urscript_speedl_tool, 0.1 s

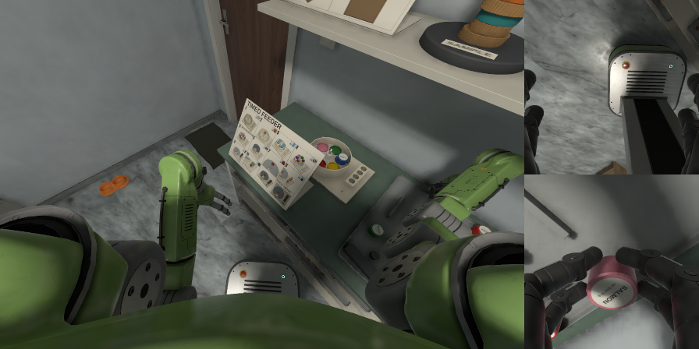R 719 663 292, 14 99 0, -1 0 100, 10, tips 19 -15 144, 18 11 143, -18 31 147, -18 -30 147. L -197 602 236, 0 100 0, 100 0 -6, 126, tips 18 74 147, 18 -74 147, -18 -74 147, -18 74 147. Base. Camera 731, 0 85 53, 100 0 0

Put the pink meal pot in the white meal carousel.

speedl(in_tool([0.160, 0.150, -0.064, -0.14, -0.04, -0.81]), a=5) # right
rq_move(241) # right
set_thumb([0.000, 0.085, -0.025]) # right
set_index([0.000, -0.122, -0.037]) # right
set_middle([0.000, -0.143, -0.046]) # right
set_ring([0.000, 0.125, -0.038]) # right
speedl(in_tool([0.000, 0.000, 0.000, 0.00, 0.00, 0.00]), a=5) # left
rq_move(0) # left
set_thumb([0.000, 0.000, 0.000]) # left
set_index([0.000, 0.000, 0.000]) # left
set_middle([0.000, 0.000, 0.000]) # left
set_ring([0.000, 0.000, 0.000]) # left
set_base([0.000, 0.000, 0.00])
